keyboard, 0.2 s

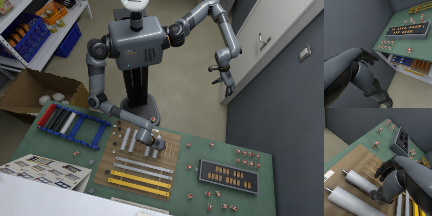R 70 1103 248, -6 100 2, 97 6 -21, 35, tips 17 21 123, 26 72 125, 6 73 125, -13 40 66. L 452 854 556, 0 100 0, -69 0 72, 96, tips 17 13 122, 29 -106 123, 6 -107 125, -18 -107 121. Base. Camera 1178, 8 90 43, 100 -9 0

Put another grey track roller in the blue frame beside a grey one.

R> f10
